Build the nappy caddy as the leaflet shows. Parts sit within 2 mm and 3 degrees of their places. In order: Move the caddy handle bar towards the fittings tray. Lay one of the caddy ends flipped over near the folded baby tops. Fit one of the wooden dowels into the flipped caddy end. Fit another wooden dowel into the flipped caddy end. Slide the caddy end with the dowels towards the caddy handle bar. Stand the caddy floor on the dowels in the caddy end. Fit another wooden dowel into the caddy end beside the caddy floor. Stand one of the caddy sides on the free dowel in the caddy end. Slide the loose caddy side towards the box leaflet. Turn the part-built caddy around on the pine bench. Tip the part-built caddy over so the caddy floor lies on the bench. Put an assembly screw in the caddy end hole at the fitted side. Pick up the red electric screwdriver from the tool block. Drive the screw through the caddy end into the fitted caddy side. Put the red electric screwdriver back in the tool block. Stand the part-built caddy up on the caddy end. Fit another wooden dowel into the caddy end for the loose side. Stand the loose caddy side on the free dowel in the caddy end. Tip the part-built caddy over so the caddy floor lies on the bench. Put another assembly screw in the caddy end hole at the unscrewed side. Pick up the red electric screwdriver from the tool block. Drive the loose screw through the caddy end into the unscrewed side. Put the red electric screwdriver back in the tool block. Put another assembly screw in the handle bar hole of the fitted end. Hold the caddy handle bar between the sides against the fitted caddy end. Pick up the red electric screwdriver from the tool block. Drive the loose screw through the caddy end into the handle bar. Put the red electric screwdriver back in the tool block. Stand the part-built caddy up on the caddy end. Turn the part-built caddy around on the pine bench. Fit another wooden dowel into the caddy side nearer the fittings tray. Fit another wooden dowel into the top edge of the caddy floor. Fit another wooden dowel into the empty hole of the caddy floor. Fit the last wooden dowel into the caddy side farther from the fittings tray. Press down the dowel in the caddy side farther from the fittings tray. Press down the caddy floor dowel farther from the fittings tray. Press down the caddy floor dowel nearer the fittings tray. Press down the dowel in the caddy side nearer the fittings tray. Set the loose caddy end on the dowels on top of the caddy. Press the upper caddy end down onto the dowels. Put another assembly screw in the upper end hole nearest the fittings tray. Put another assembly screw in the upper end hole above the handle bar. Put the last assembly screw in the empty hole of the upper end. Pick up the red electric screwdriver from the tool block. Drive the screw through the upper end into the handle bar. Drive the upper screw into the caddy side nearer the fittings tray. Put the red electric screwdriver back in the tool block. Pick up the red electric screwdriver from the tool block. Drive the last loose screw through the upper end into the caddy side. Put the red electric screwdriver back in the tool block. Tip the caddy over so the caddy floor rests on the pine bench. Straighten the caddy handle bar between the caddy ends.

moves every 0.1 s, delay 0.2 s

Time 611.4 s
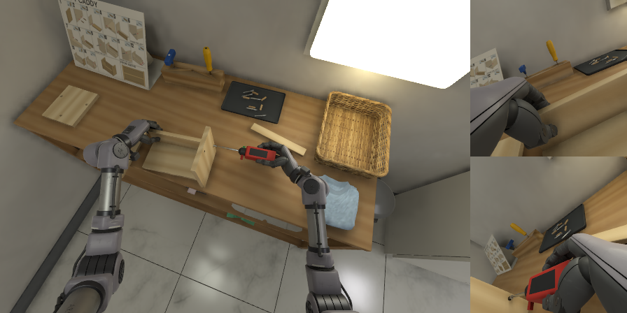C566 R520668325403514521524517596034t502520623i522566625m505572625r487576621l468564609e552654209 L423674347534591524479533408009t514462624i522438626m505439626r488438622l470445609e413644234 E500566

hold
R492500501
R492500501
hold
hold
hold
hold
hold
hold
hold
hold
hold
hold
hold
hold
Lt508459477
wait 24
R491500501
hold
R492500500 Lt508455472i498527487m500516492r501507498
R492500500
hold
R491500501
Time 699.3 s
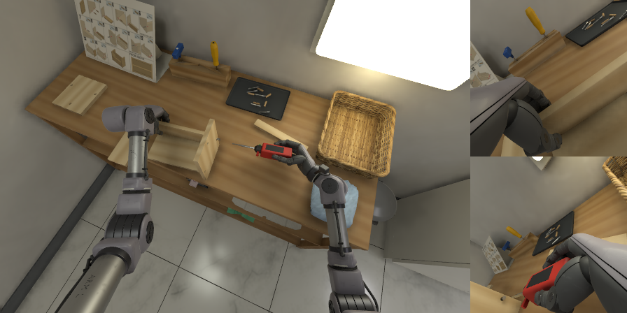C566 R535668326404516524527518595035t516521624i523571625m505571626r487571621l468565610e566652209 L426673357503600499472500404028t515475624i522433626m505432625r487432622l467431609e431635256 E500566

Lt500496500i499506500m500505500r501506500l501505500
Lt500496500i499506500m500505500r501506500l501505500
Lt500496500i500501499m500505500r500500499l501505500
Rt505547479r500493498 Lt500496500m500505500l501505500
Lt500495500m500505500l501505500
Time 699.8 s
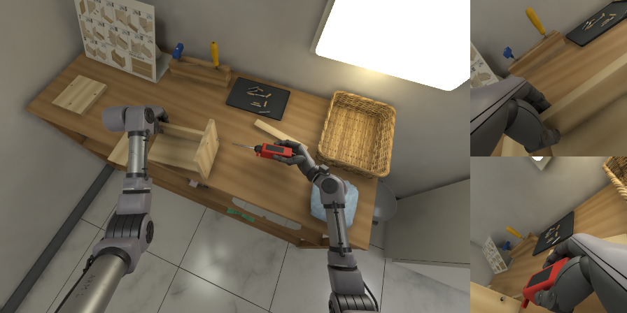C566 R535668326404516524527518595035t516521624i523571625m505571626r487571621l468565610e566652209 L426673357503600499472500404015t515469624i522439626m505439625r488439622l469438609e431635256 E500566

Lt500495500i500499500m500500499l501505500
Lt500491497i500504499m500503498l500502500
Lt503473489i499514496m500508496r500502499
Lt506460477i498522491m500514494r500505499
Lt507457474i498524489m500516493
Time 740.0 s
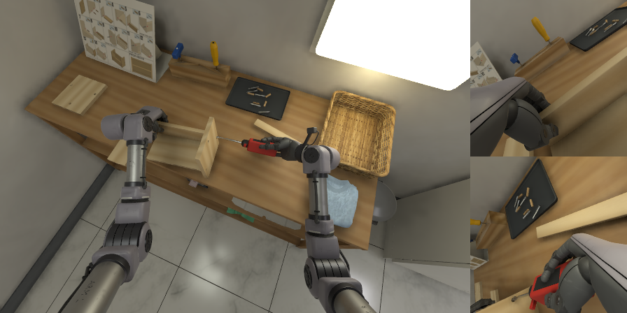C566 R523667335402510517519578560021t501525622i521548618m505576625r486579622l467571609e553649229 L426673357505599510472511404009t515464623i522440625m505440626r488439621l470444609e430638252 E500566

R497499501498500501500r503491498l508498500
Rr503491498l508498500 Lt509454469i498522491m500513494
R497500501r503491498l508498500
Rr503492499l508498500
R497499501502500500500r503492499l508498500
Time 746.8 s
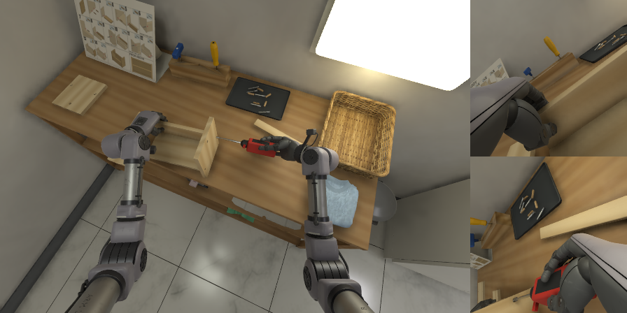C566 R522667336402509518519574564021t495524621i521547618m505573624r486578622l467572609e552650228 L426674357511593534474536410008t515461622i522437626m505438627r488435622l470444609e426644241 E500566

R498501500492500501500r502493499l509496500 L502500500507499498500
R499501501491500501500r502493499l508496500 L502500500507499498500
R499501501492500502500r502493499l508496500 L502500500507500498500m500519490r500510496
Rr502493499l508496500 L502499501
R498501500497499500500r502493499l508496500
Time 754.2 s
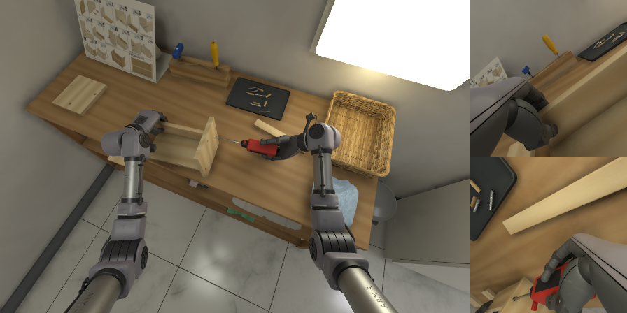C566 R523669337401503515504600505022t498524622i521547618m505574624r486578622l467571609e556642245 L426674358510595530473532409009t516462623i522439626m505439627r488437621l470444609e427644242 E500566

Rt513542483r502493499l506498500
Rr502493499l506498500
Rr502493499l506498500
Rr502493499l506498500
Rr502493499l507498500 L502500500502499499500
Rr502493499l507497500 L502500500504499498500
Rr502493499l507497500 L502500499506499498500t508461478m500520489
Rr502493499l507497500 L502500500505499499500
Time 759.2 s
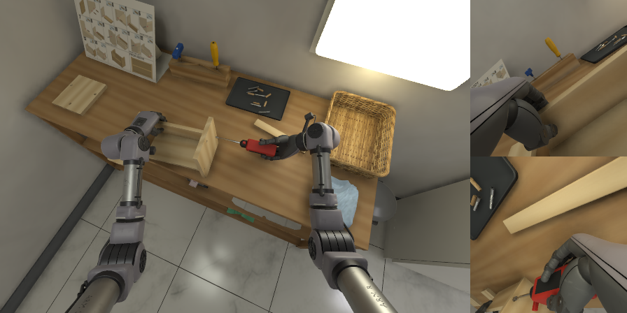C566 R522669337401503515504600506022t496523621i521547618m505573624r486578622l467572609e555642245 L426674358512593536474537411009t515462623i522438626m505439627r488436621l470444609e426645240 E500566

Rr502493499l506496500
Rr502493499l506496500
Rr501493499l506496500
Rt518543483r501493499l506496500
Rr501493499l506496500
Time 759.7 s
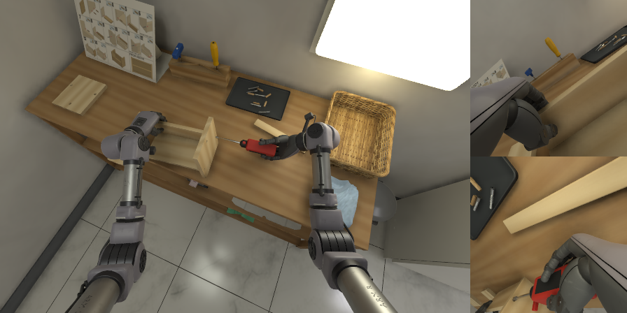C566 R522669337401503515504600506022t496523621i521547618m505573624r486578622l467572609e555642245 L426674358512593536474537411009t515462623i522438626m505439627r488436621l470444609e426644240 E500566

Rt519543483r501494499l506496500 Lt509463480r501511495
Rr501494499l506496500
Rr501494499l506497500
Rr501494500l506497500
Rr501494500l506497500
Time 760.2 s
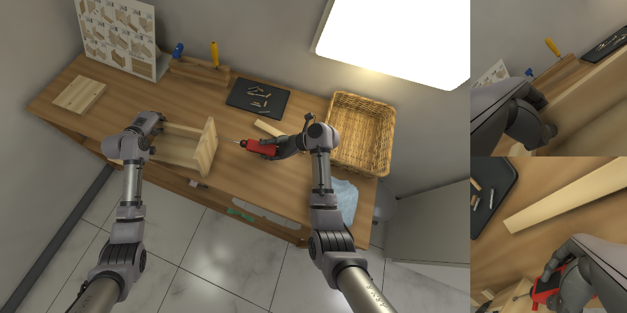C566 R522669337401503515504600506022t497523622i521547618m505573624r486578621l467572609e555642245 L426674358512593536474537411009t515462623i522438626m505439627r488436621l470444609e426644240 E500566

Rr501494500l506497500
Rr501493499l505497500
Rr501493499l505497500
Rr501493499l505497500
Rr501493499l505497500
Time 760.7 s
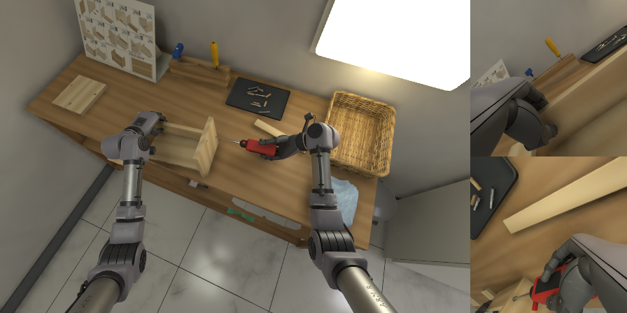C566 R522669337401503515504600506022t497523622i521547618m505573624r486578622l467572609e555642245 L426674358512593536474537411009t515462623i522438626m505439627r488436621l470444609e426644240 E500566

Rr501493499l505497500
Rr501493499l505497500
Rt519544483r501493499l505497500
Rr501493499l505497500
Rr501493499l505497500
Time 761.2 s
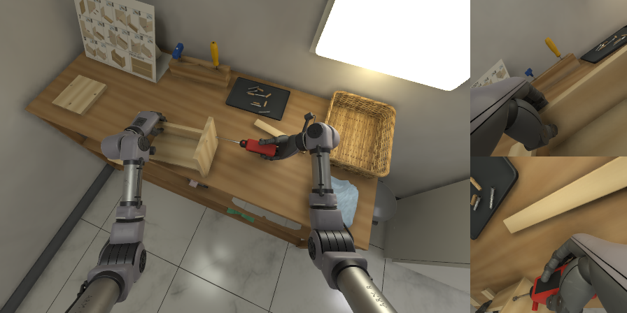C566 R522669337401503515504600506022t497523622i521547618m505573624r486578622l467572609e555642245 L426674358512593536474538411009t515462623i522438626m505439627r488436621l470444609e426645240 E500566

Rr501493499l505497500 L504500500504500499500
Rr501493499l505497500 L504500500506499498500
Rr501493499l505497500 L503500499507499498500
Rr501493499l505497500 L503500500507499498500
Rt520544483r501493499l505497500 L504500500506500498500
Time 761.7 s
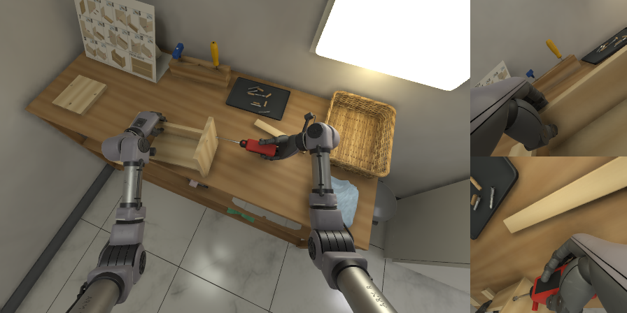C566 R522669337401503515504600506022t497523622i521547618m505573624r486578622l467572609e555642245 L426674358513591539475541412009t515462623i522438626m505439627r488436621l470444609e425645238 E500566

Rr501493499l505497500
Rr501493499l505497500
Rr501493499l505497500
Rr501493499l505497500
Rr501493499l505497500
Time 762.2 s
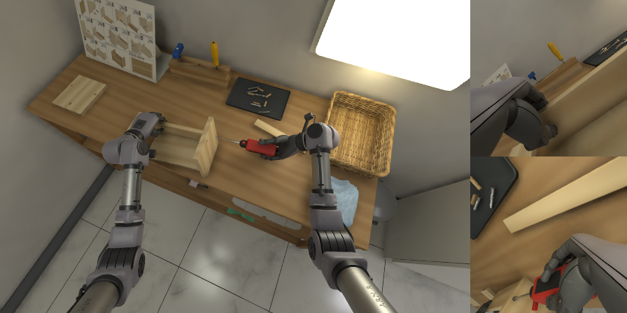C566 R521669337401503515504600506022t498523622i521547618m505573624r486578622l467571609e555642245 L426674358513590542475544414009t515462623i522438626m505439627r488436621l470444609e425645238 E500566

Rr501493499l505497500
Rr501493499l505497500
Rr501493499l505497500
R495499501r501493499l505497500
R494499501r501493499l505497500
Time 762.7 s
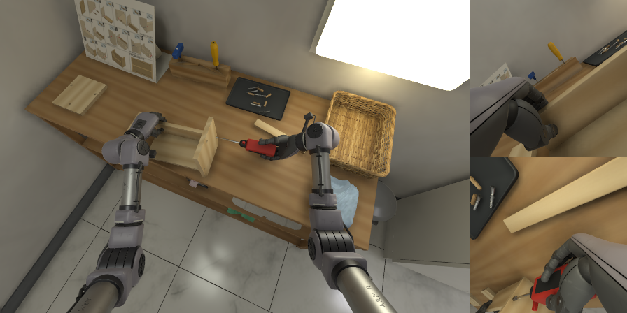C566 R521669337401503515504600506022t498523622i521547618m505573624r486578622l467571609e555642245 L426674358513590542475544414009t515462623i522438626m505439627r488436621l470444609e425646238 E500566

Rr501493499l505497500
R493500501r501493499l505497501
Rr501493499l505497501
R493499501r501493499l505497500
Rl505497500
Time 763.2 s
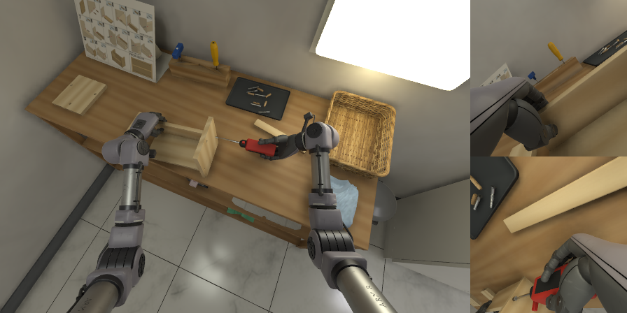C566 R521669337401503514504600506022t498523622i521547618m505573624r486578622l467572609e555641246 L426674358513590542475544414009t515462623i522438626m505439627r488436621l470444609e425645238 E500566

R492499501t519544482l505497500
Rr501493499l505497500
Rl505497500
Rl505497500
Rl505497500
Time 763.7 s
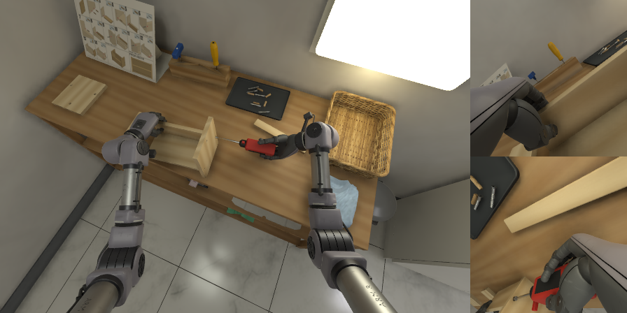C566 R521669337401504514504600506022t498523622i521547618m505573624r486578622l467572609e555641246 L425674358513590542475544414009t515462623i522438626m505439627r488436621l470444609e425645238 E500566

Rl505497500 Li498526488m500522487
R492500501l505497500
Rl505497500
Rl505497500
Rl505497500
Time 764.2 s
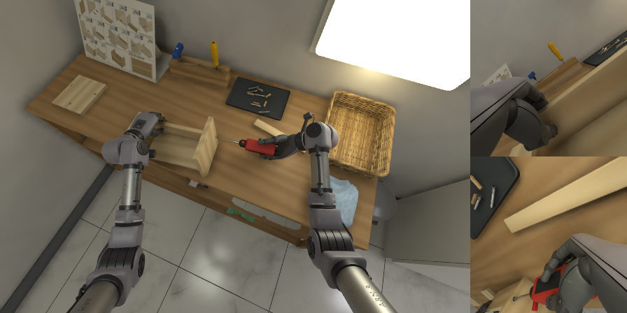C566 R521669337401504514504600506022t498523622i521547618m505573624r486578622l467572609e555641246 L426674358513590542475544414009t515463623i522438626m505439627r488436621l470444609e425645238 E500566

Rl505497500
R492499500l505497500
Rl505497500
Rl505497500
R492500501l505497500
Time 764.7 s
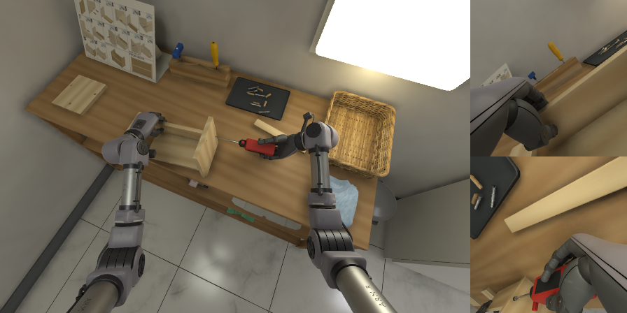C566 R521669337401504514504600506022t497523622i521547618m505573624r486578622l467571609e555641246 L426674358513590542475544414009t515463623i522438626m505439627r488436621l470444609e425645238 E500566

Rt520544482l505497500
Rl505497500
Rl505497500
Rl505497500
Rl505497500
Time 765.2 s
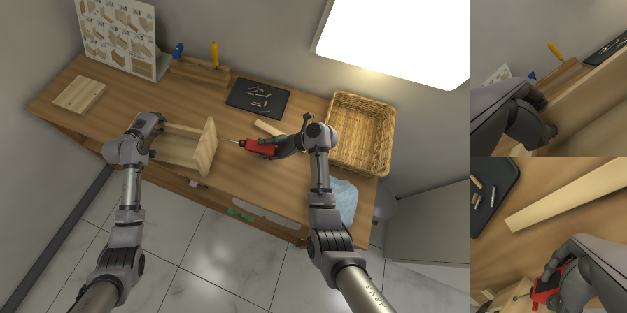C566 R521669337401503514504600506022t497523622i521547618m505573624r486578622l467571609e554641246 L425674358513590542475544414009t515463623i522438626m505439627r488436621l470444609e425645238 E500566

Rl505497500
R492499500l505497500
Rl505497500
Rl505497500
R493500501l505497500
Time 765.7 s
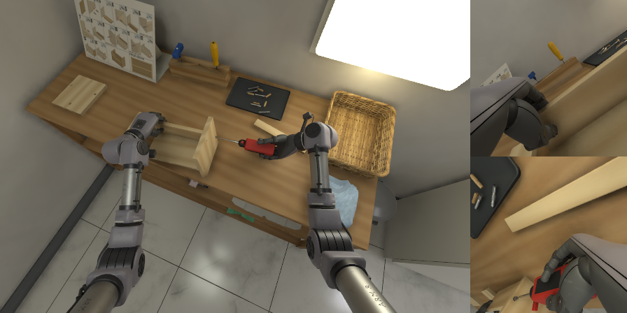C566 R520669337401504514505600507022t497523622i521547618m505573624r486578622l467571609e554641246 L425674358513590542475544413009t515463623i522438626m505439627r488436621l470444609e425645238 E500566

Rl505497500
R492500501l505497500
Rt521544482l505497500
Rl505497500
Rl505497500
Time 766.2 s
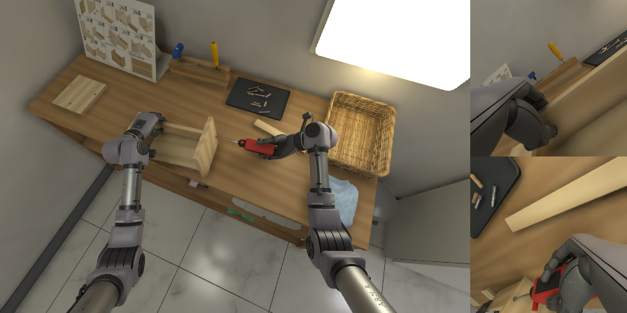C566 R520669338401503514504600507022t497523622i521547618m505573624r486578622l467571609e554641246 L425674358513590541475544413009t515463623i522438626m505439627r488436621l470444609e425645238 E500566

Rl505497500
Rl505497500
Rl504497500
R492499500l504497500
Rl504497500
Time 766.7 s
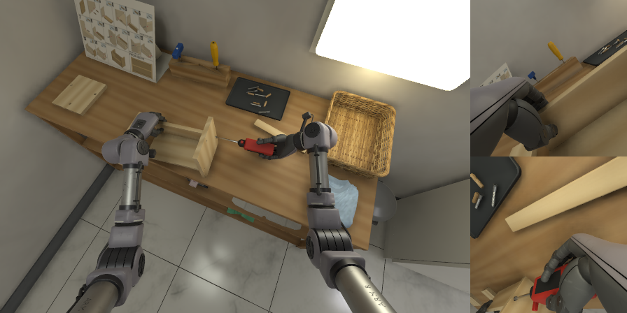C566 R520669338401503514504600507022t497523622i521547618m505573624r486578622l467571609e554641246 L425674358513590541475543413009t515463623i522438626m505439627r488436621l470444609e425645238 E500566

Rr501493499l504497500
Rl504497500
Rl504497500
R492500501l504497500
Rl504497500
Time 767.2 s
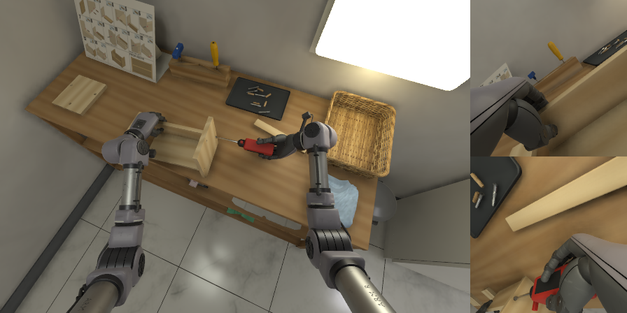C566 R520669338401504514505600507022t497523622i521547618m505573624r486578622l467571609e554641246 L425674358513590541475543413009t515463623i522438626m505439627r488436621l470444609e425645238 E500566

Rl504497500
Rl504497500
Rl504497500
Rl504497500
R492500500l504497500
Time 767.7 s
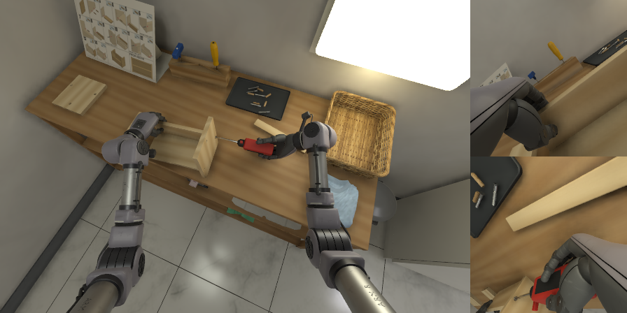C566 R519669338401504514505600507022t497523622i521547618m505573624r486578622l467571609e554641246 L425674358513590541475543413009t515463623i522438626m505439627r488436621l470444609e425645238 E500566

Rl504497500
Rt522545482i500499500r501493499l505497500
Rr501493499l505497500
Rl504497500
R492500501l504497500
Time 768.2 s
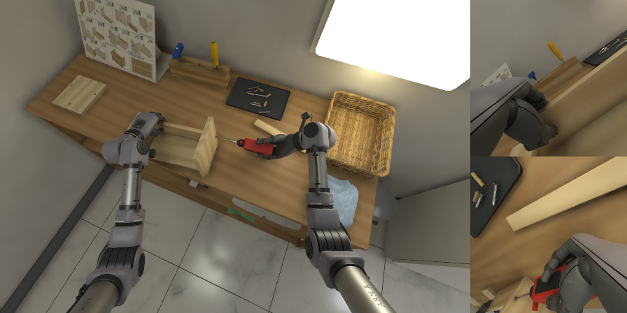C566 R519669338401504514505600507022t497523622i521547618m505573624r486578622l467571609e553641246 L425674358513590541475543413009t515463623i522438626m505439627r488436621l470444609e425645238 E500566

Ri500501500m500480493l504497500
Rl504497501
R492500500l504497501
Rr501493499l505497500
R492500500r501493499l505497500
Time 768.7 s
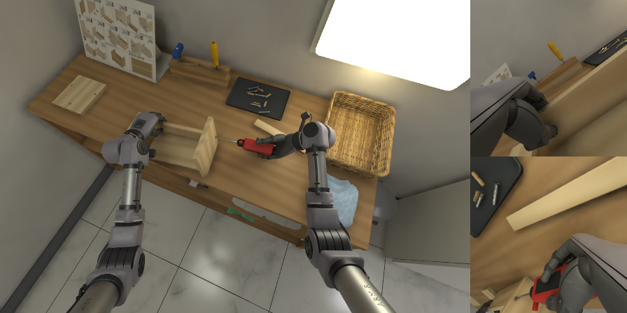C566 R519669338401503514505600507022t497523622i521547618m505573624r486578621l467572609e553641246 L425674358513590541475543413009t515463623i522438626m505439627r488436621l470444609e425645238 E500566

Rr501493499l505497500
Rt523545482r501493499l505497500
Rr501493499l505497500
R492500500r501493499l505497500
Rr501493499l505497500
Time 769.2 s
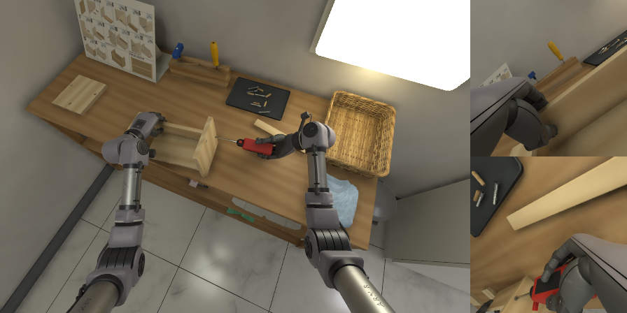C566 R519669338401503514505600507022t497523622i521547618m505573624r486578621l467572609e553641246 L425674358513590541475543413009t515463623i522438626m505439627r488436621l470444609e425645238 E500566

Rr501493499l505497500
R492500501r501493499l505497500
Rr501493499l505496500
Rr501493499l505496500
Rl505496500
Rl505497500
